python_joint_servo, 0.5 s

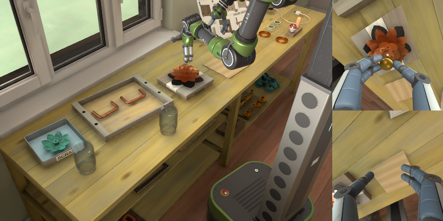R joints 6 34 47 41 -75 93, 675 -211 169, 0 0 -100, -31 -95 0, 59, tips 0 -39 145, 12 38 147, -12 37 147. L joints -11 7 86 12 -55 161, 568 109 164, 0 0 -100, 90 -44 0, 21, tips 0 19 145, 12 -20 147, -12 -20 146. Torso joints 793. Base. Camera -541 1098 1059, 60 -47 -64, -61 -79 1
right.servo_j([0.100, 0.596, 0.816, 0.708, -1.312, 1.631])
right.gripper.move(0.059)
right.move_thumb(0.000, -0.039, 0.145)
right.move_index(0.012, 0.038, 0.147)
right.move_middle(-0.012, 0.037, 0.147)
left.servo_j([-0.187, 0.130, 1.496, 0.216, -0.956, 2.806])
left.gripper.move(0.021)
left.move_thumb(0.000, 0.019, 0.145)
left.move_index(0.012, -0.020, 0.147)
left.move_middle(-0.012, -0.020, 0.146)
torso.move(0.793)
base.move(0.000, 0.000, 0.000)

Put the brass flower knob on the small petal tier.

right.gripper.move(0.060)
right.move_middle(-0.012, 0.038, 0.147)
left.servo_j([-0.186, 0.142, 1.391, 0.233, -0.865, 2.778])
left.gripper.move(0.007)
left.move_thumb(0.000, 0.011, 0.143)
left.move_index(0.012, -0.012, 0.144)
left.move_middle(-0.012, -0.014, 0.144)
